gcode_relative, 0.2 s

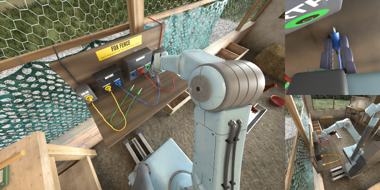R 319 586 15, 8 41 -91, 98 -18 1, 12. Camera -18 240 506, 33 43 -84, 80 -60 0

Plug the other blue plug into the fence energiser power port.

G91 G1 X-2.9 Y0.1 Z12.4 A0.0 B0.0 C0.0 S0.5
